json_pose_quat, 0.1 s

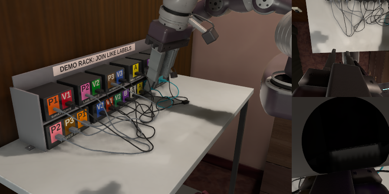R 670 -208 42, 41 -1 -91, -1 -100 0, 27. L 349 292 294, 29 -7 -95, -21 -98 1, 30. Base. Camera 42 852 490, 48 -79 -38, -85 -52 1
{"right": {"position": [0.670, -0.208, 0.042], "rotation": [0.003, 0.977, -0.007, 0.211], "gripper": 0.027}, "left": {"position": [0.349, 0.292, 0.294], "rotation": [0.020, 0.983, -0.106, 0.151], "gripper": 0.030}, "base": [0.000, 0.000, 0.000]}

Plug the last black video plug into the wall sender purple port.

{"right": {"position": [0.665, -0.208, 0.047]}, "left": {"rotation": [0.020, 0.983, -0.106, 0.150]}}
